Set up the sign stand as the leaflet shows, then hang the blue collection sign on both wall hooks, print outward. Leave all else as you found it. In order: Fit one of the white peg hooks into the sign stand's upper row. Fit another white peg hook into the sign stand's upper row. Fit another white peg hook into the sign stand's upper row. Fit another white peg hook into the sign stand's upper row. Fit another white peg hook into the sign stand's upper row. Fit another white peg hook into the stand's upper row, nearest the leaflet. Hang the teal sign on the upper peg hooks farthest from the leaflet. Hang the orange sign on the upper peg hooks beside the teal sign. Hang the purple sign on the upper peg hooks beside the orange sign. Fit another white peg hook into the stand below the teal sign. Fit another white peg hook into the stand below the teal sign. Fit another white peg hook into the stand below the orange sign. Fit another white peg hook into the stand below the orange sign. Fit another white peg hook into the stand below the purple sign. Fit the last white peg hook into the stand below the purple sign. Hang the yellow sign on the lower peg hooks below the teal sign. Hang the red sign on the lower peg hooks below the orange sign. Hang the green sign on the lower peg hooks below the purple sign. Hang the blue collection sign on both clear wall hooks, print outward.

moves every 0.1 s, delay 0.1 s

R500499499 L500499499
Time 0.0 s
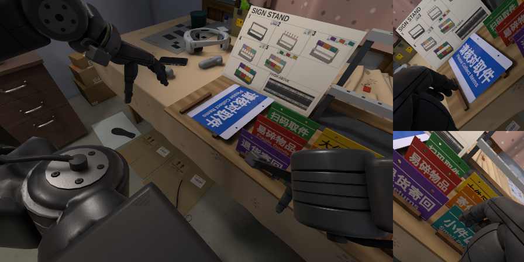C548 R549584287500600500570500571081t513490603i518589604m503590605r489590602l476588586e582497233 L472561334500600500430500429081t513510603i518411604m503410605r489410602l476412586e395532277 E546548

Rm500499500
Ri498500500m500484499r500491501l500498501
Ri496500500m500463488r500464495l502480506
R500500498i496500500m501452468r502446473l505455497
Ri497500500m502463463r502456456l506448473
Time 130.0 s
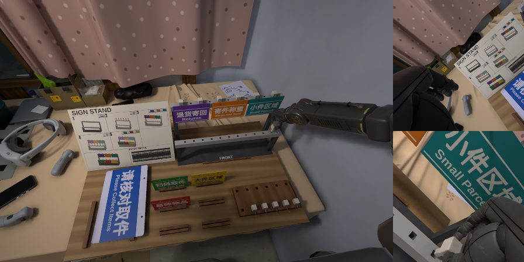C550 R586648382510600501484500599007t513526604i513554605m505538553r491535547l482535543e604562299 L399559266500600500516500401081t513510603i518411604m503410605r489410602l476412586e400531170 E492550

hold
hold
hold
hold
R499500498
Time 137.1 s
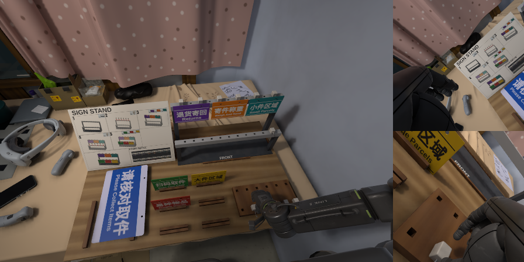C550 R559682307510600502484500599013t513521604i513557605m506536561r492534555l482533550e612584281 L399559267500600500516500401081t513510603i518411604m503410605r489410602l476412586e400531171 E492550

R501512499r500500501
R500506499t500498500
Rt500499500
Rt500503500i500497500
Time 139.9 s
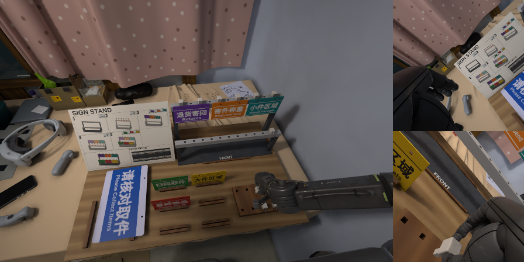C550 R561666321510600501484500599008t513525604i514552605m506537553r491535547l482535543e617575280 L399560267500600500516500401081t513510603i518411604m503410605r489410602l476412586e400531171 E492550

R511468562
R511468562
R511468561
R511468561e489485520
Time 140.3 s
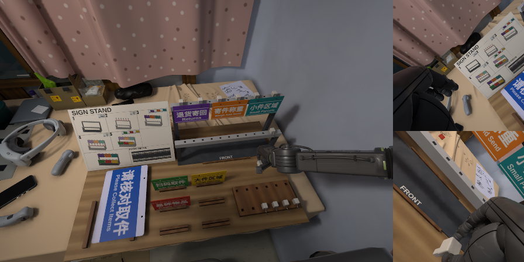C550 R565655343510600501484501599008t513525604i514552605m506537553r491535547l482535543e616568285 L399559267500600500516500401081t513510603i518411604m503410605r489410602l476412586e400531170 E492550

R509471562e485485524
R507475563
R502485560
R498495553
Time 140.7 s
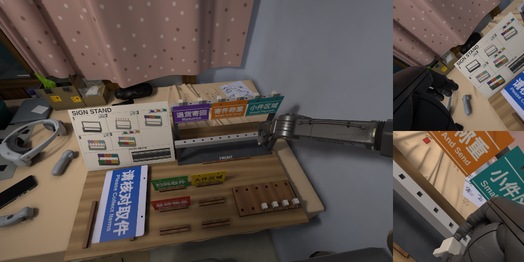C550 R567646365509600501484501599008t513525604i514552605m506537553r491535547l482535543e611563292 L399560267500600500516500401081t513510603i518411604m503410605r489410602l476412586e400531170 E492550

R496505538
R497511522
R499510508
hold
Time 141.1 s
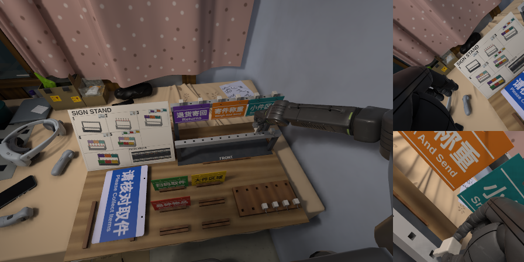C550 R566647378509600501484501599008t513525604i514552605m506537553r491535547l482535543e602564300 L399560266500600500516500401081t513510603i518411604m503410605r489410602l476412586e400531170 E492550

hold
hold
hold
hold
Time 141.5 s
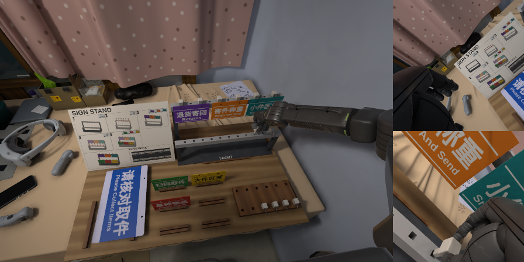C550 R566648379510600501484500599008t513525604i514552605m506537553r491535547l482535543e601565301 L399560266500600500516500401081t513510603i518411604m503410605r489410602l476412586e400531170 E492550

hold
hold
R500500498
hold
hold
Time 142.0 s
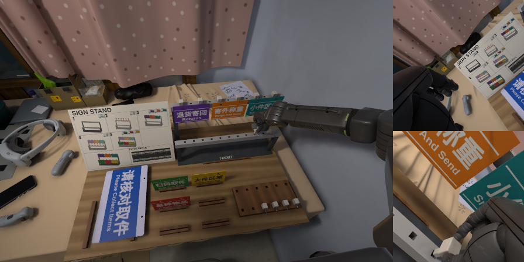C550 R566648379510600501484500599008t513525604i514552605m506537553r491535547l482535543e601565301 L399560266500600500516500401081t513510603i518411604m503410605r489410602l476412586e400531170 E492550

hold
R501500499
R501501499
R502502499
R501502499
R500503499
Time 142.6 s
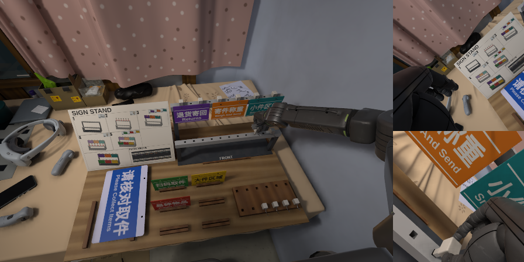C550 R566649379510600501484500599008t513525604i514552605m506537553r491535547l482535543e601565301 L399560266500600500516500401081t513510603i518411604m503410605r489410602l476412586e400531170 E492550

R500503499
R500503499
hold
hold
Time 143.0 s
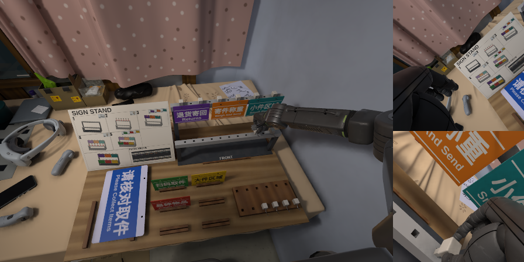C550 R566650379510600501484500599008t513525604i514552605m506537553r491535547l482535543e601566301 L399560266500600500516500401081t513510603i518411604m503410605r489410602l476412586e400531170 E492550

hold
R500503499
R500507499
R500510499
R501510499t501509498i500492498r500501500
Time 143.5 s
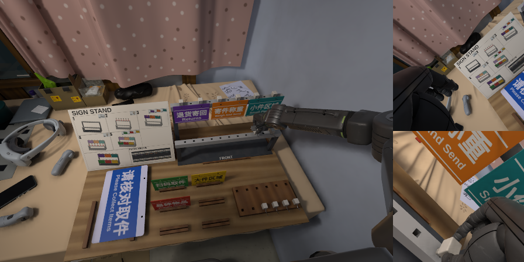C550 R566651379510600501484500599008t513525604i514552605m506537553r491535547l482535543e600567302 L399560266500600500516500401081t513510603i518411604m503410605r489410602l476412586e400531170 E492550

R500507499t500503499i500497499
Rt500499500i500501500r500499500
Rt500498500i501501500r500499500
Rt500498500i500502500
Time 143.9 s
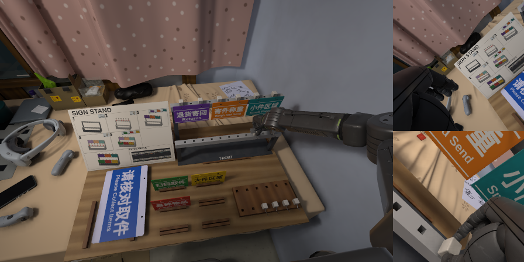C550 R566654379510600501484500599009t513524604i513553606m506537553r491536547l482535543e599569302 L399560266500600500516500401081t513510603i518411604m503410605r489410602l476412586e400531170 E492550

Rt500498500i500502500
Rt500495500i500506500m500500501r500500501l500500501
Ri500506500m500499505
Rm500500505r500499505l500498504
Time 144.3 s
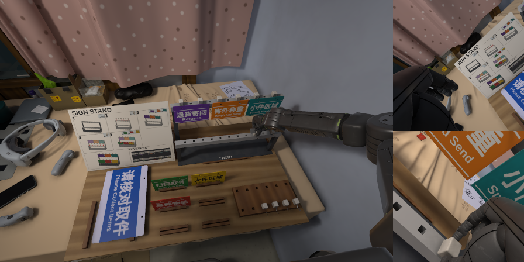C550 R566654379510600501484500599013t513521604i513557606m506537553r491535547l482535543e599569302 L399560266500600500516500401081t513510603i518411604m503410605r489410602l476412586e400531170 E492550

Ri499502500m500500505r500499504l500499503
R501498499m500500505l501498505e499496502
R501491499r500500502
R501484497m499500503l501499503
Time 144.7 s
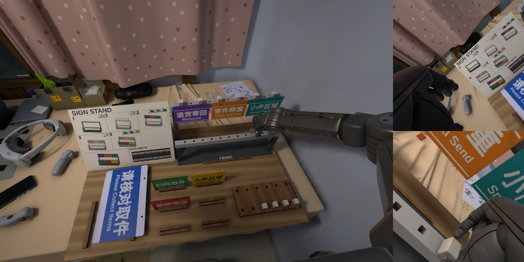C550 R566655379510600501484500599018t513518604i513561606m506537558r491534552l481534546e599568302 L399560266500600500516500401081t513510603i518411604m503410605r489410602l476412586e400531170 E492550

R502477487t499500500r500500502
R503476474r500500502
R505485457m500500501
R506497445
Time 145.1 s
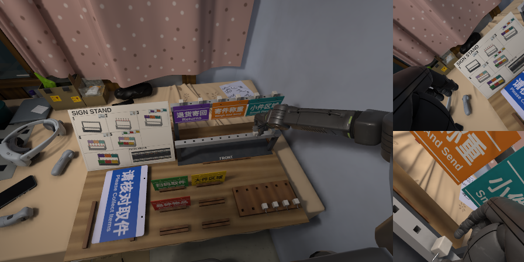C550 R567648375510600502484500599019t513518604i513561606m505537562r491534554l482532550e604564299 L399560266500600500516500401081t513510603i518411604m503410605r489410602l476412586e400531170 E492550

R505510439r500500501
R503518438e522504471
R501523438e518506473
R500525438e515507475
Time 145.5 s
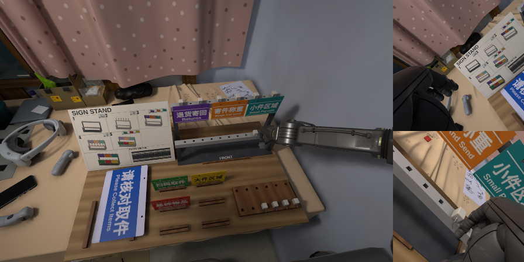C550 R569648358510599502484499599019t512518604i513561606m505537562r492534555l482532550e614564288 L399560266500600500516500401081t513510603i518411604m503410605r489410602l476412586e400531170 E492550

R500526438e512508477
R500526439
R500525439
R501525441
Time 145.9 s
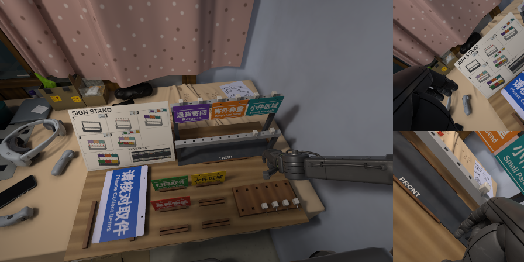C550 R569659334510599502484500599019t512518604i513561606m505537562r492534555l482532550e619567280 L399560267500600500516500401081t513510603i518411604m503410605r489410602l476412586e400531170 E492550

R501525446
R501526453
R500529464
R500531475
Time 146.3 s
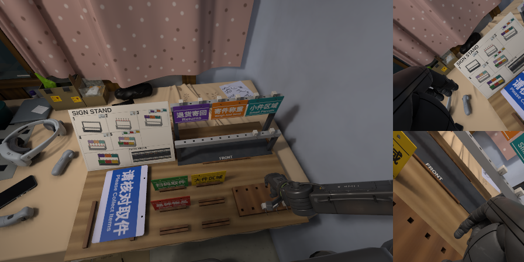C550 R570668315510600502484500599019t512518604i513561606m505537562r492534555l482532550e621571274 L399560267500600500516500401081t513510603i518411604m503410605r489410602l476412586e400531171 E492550

R500529486e491517507
R500524493e491514509
R500515498
R500507499
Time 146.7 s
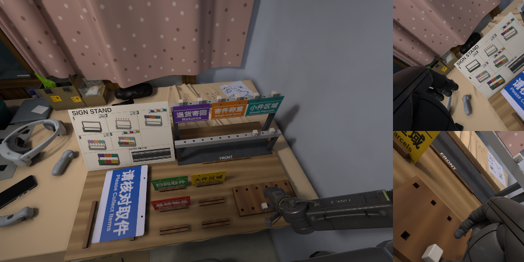C550 R570678309510600502484500599019t512518604i513561606m505537562r492534555l482532550e618577276 L399560267500600500516500401081t513510603i518411604m503410605r489410602l476412586e400531171 E492550

hold
hold
hold
R500506499t500502500i500496499
R500513500t501507499i501492498m500500499r500500499l500501499
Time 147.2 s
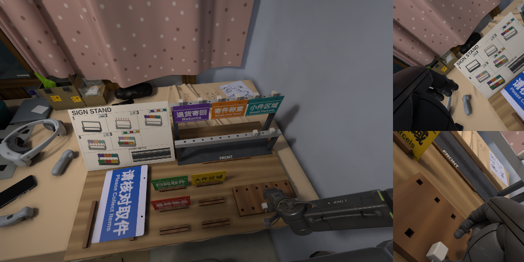C550 R570679308510600502484500599019t512518604i513561606m505537562r492534555l482532550e618578276 L399559267500600500516500401081t513510603i518411604m503410605r489410602l476412586e400531171 E492550

R499518500t500501500i500497500m500500499r501500500l500501500
R499518500t500505499i500495499r500500499
R500512499t500498501i500503501m500500501r500500501l500500501
Ri500503500m500500501
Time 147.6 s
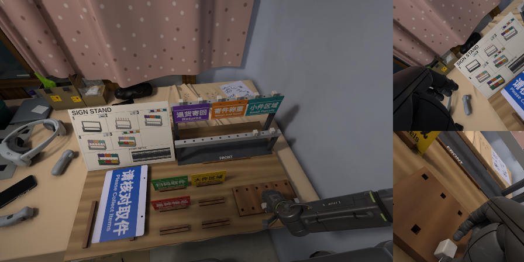C550 R570685308510600501484500599013t513521604i513557605m505536562r492534555l482533549e615581277 L399559267500600500516500401081t513510603i518411604m503410605r489410602l476412586e400531171 E492550

hold
R500500500t500503500i499498500
Rt500507500
Ri500496500
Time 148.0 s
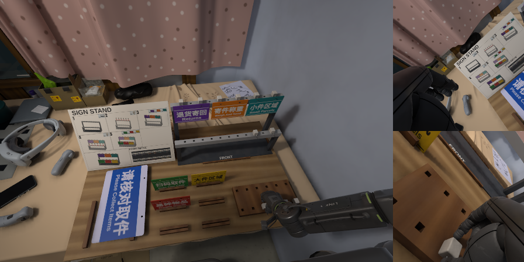C550 R570686308510600501484500599015t513520605i513559605m505536562r492534556l482533550e615582278 L399559267500600500516500401081t513510603i518411604m503410605r489410602l476412586e400531171 E492550

Rt500506500i500496500
Ri500496500
Rt500503499i500498500
Rt500508497i501494498m500500499r500500498l500500499
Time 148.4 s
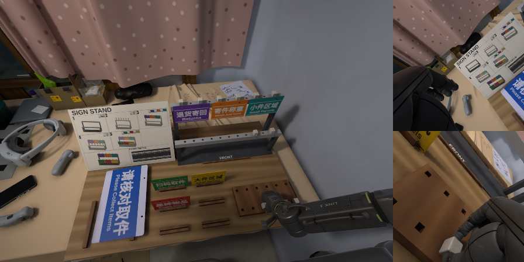C550 R570686308510600501484500599008t513526605i512556606m505536562r492534556l482533550e615583278 L399559267500600500516500401081t513510603i518411604m503410605r489410602l476412586e400531171 E492550

Rt501512496i502489497m500500497l501500498
Rt501512496i502489496r500500497
Rt501512496i502488496m500500497l501500498
Rm500500497r500500498l500500498
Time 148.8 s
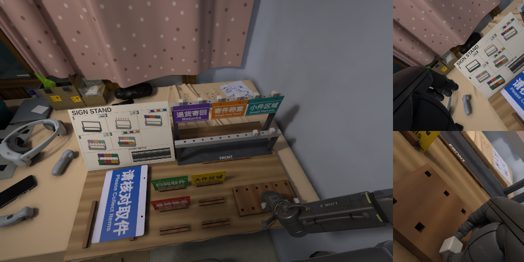C550 R570686308510600501484500599006t513527604i513555605m505537560r492534554l482533549e615583278 L399559267500600500516500401081t513510603i518411604m503410605r489410602l476412586e400531171 E492550

Ri501489497r500500498l500500498
Rm500500497r500500498l500500498
hold
R500499499m500500497r500500498l500500498
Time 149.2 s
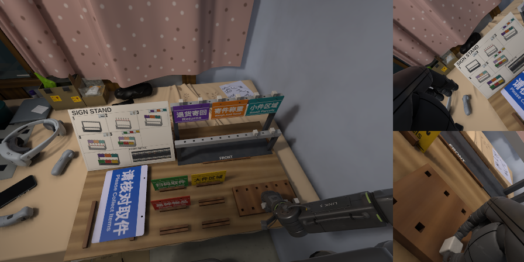C550 R570686308510600501484500599006t513527604i513555605m505537556r492533551l482533546e615583278 L399559267500600500516500401081t513510603i518411604m503410605r489410602l476412586e400531171 E492550

R500493499
R501487500
R501479500m500501498r500501498l500501499
R500474501
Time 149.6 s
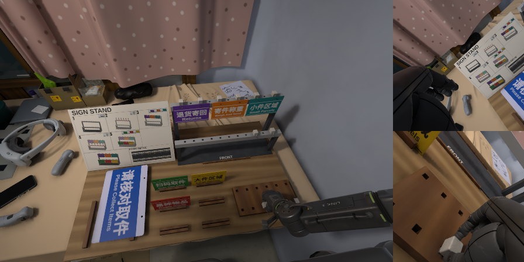C550 R570683308510600502484500599006t513527604i513555605m505537554r492533549l482533544e616581277 L399559267500600500516500401081t513510603i518411604m503410605r489410602l476412586e400531171 E492550

R497467508
R493462519
R487462534e501482509
R482465547r499501499l500501499e495485519
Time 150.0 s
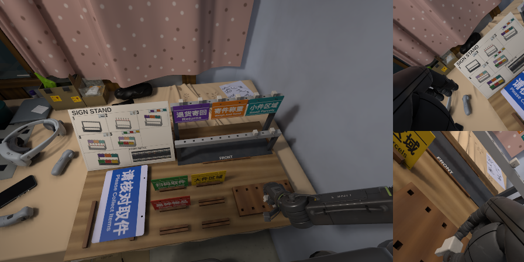C550 R568672313510600502484500599006t513527604i513555605m505538553r492534548l482534544e619575276 L399559267500600500516500401081t513510603i518411604m503410605r489410602l476412586e400531171 E492550

R478467555
R477468558
R477467558
R478468557
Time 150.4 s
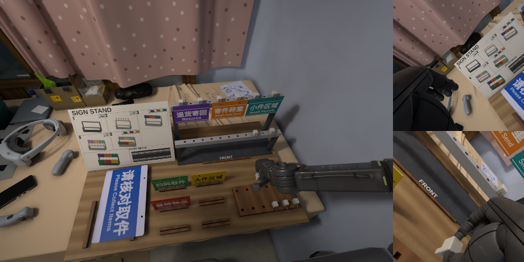C550 R562662329510600501484500599006t513527604i513555605m505538553r491535547l482535543e616571283 L399559267500600500516500401081t513510603i518411604m503410605r489410602l476412586e400531170 E492550

R478467557e479489531
R478468557
R479471559
R481476559
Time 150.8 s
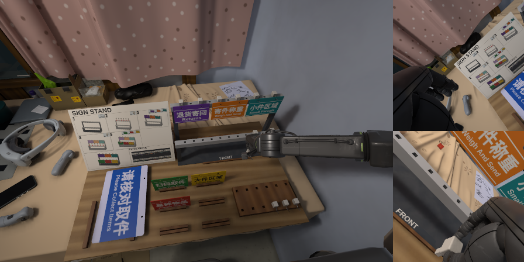C550 R553651349510600501484501599006t513527604i513555605m505538553r491535547l482535543e609568293 L399560267500600500516500401081t513510603i518411604m503410605r489410602l476412586e400531170 E492550

R485485557
R489495551e469499526
R494505536
R497510521
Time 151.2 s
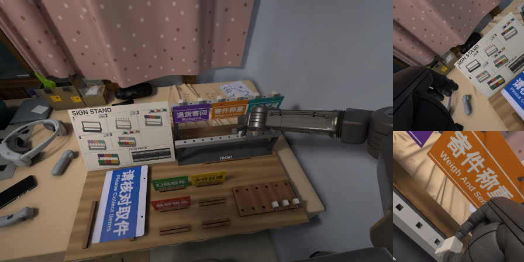C550 R547645369510600501484501599006t513527604i513555605m505538553r491535547l482535543e599566303 L399560266500600500516500401081t513510603i518411604m503410605r489410602l476412586e400531170 E492550

R499510508
hold
hold
hold
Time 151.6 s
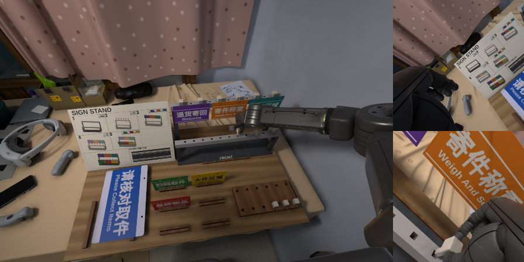C550 R546648375510600501484501599006t513527604i513555605m505538553r491535547l482535543e594567306 L399559266500600500516500401081t513510603i518411604m503410605r489410602l476412586e400531170 E492550

hold
hold
R501501499
R501503498
R501503498
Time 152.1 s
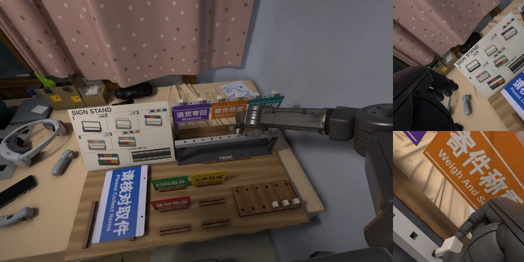C550 R546648375510600501484500599006t513527604i513555605m505538553r491535547l482535543e594567306 L399559266500600500516500401081t513510603i518411604m503410605r489410602l476412586e400531170 E492550

R501503499
R501504499
R501504499
hold
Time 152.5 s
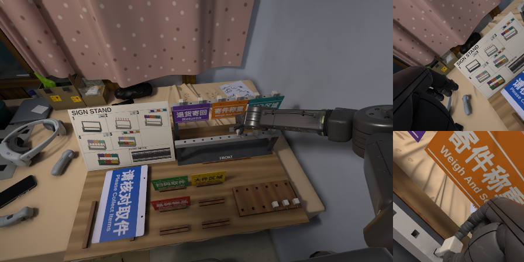C550 R546650375510600501484500599006t513527604i513555605m505538553r491535547l482535543e594568306 L399559266500600500516500401081t513510603i518411604m503410605r489410602l476412586e400531170 E492550

R500501499
hold
hold
hold
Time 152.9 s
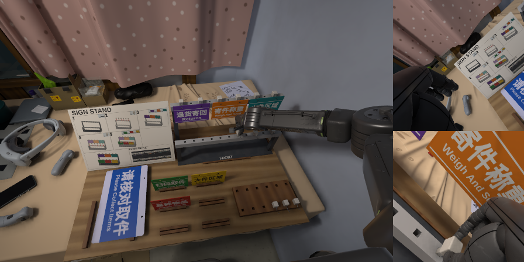C550 R546650375510600501484500599006t513527604i513555605m505538553r491535547l482535543e593569306 L399559266500600500516500401081t513510603i518411604m503410605r489410602l476412586e400531170 E492550

R500503499
R501507499
R501510499
R501510499t501508498i502491498r500501500
Rt500503499i500497499
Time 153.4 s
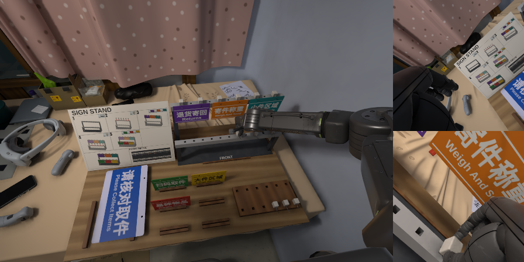C550 R546652375510600501484500599006t513527604i513555605m505538553r491535547l482535543e593570306 L399559266500600500516500401081t513510603i518411604m503410605r489410602l476412586e400531170 E492550

R500503499t500499500i500501500r500499500
Rt500499500i500501500r500499500
Rt500498500i500502500
Rt500498500i500503500
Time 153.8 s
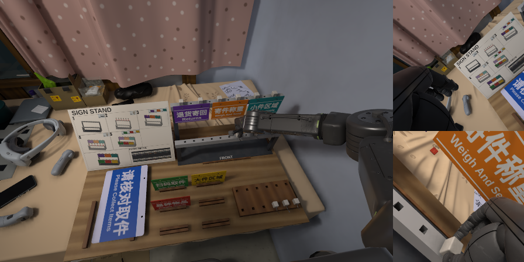C550 R546654375510600501484500599009t512526604i512556605m505538553r491535547l482535543e592571306 L399559266500600500516500401081t513510603i518411604m503410605r489410602l476412586e400531170 E492550

Rt500493500i500505500m500500502r500500501l500500501
Ri500504500m500499505
Ri500502500m500498506r500499505l500498504
Rm500499506r500499504l501497504
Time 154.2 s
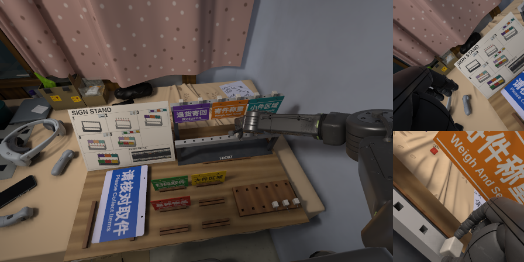C550 R546654375510600501484500599016t512520604i513561605m505537554r491535548l481535543e592571306 L399559266500600500516500401081t513510603i518411604m503410605r489410602l476412586e400531170 E492550

R501498499t500499500m500500505l501498504
R501491499r500500502l500500503
R501483497r500500502
R502477486l500500502
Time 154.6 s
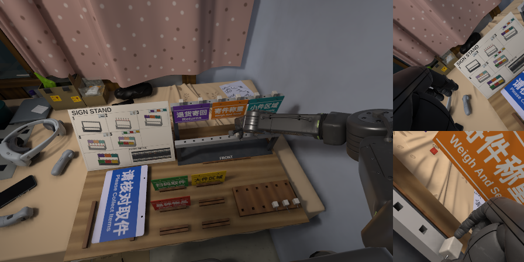C550 R546654375510600501484500599018t512518604i513561605m505536561r491534552l482533548e592571306 L399559266500600500516500401081t513510603i518411604m503410605r489410602l476412586e400531170 E492550

R505477472m500500501r500500502e523484488
R510486456r500500502l501500501
R516498444
R523511441
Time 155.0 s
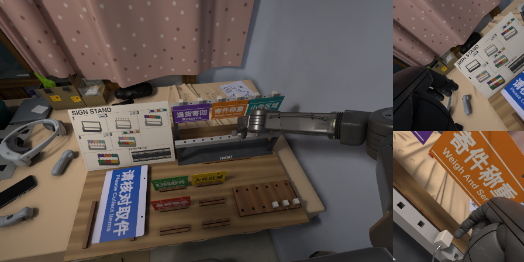C550 R548646367510599502484500599018t512518604i513561605m505536562r491534555l482533550e600566302 L399559266500600500516500401081t513510603i518411604m503410605r489410602l476412586e400531170 E492550

R528519442
R531523444e528503466
R533524445
R533524446
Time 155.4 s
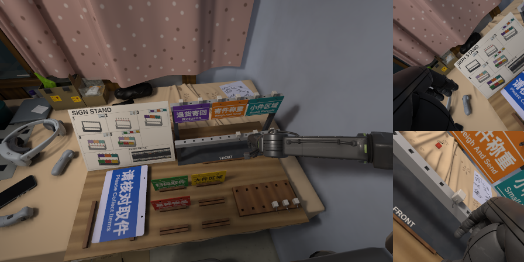C550 R557652348510599502484499599018t512518604i513561605m505536562r491534555l482533550e612568290 L399559267500600500516500401081t513510603i518411604m503410605r489410602l476412586e400531170 E492550

R533525446
R533525446
R532524446
R530524450
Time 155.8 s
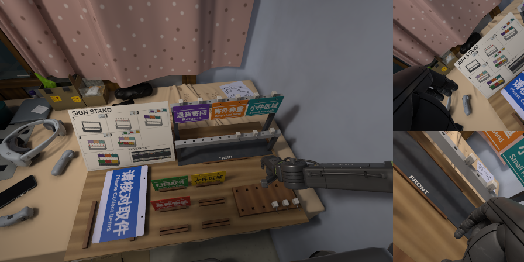C550 R569661329510600502484500599018t512518604i513561605m505536562r491534555l482533550e620568278 L399560267500600500516500401081t513510603i518411604m503410605r489410602l476412586e400531170 E492550

R526525456
R520528466
R514531476e497511501
R508530487
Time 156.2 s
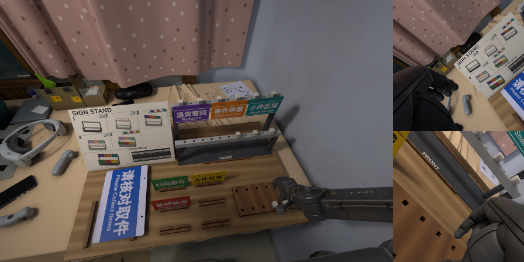C550 R579670314510600502484500599018t512518604i513561605m505536562r491534555l482533550e623569270 L399560267500600500516500401081t513510603i518411604m503410605r489410602l476412586e400531171 E492550

R504525494
R501516498
hold
hold
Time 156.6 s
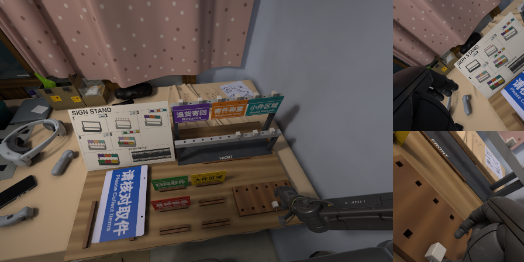C550 R581678310509600502484500599018t512518604i513561605m505536562r491534555l482533550e621573272 L399559267500600500516500401081t513510603i518411604m503410605r489410602l476412586e400531171 E492550

hold
R500506499500500499500t500501500i500498500
R500513500t501504500i501496500
R500518500t500501500i500498500
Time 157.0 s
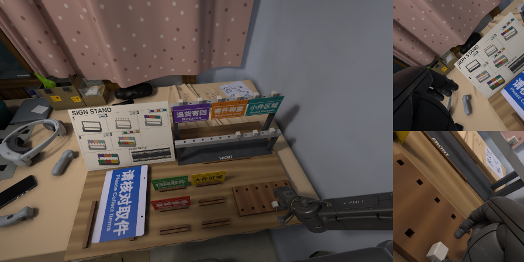C550 R581680310510600502484500599018t512518604i513561605m505536562r491534555l482533550e621574273 L399559267500600500516500401081t513510603i518411604m503410605r489410602l476412586e400531171 E492550

R500518500t500503500i500497500
R500513499t500499500i499501500
hold
Ri500501500
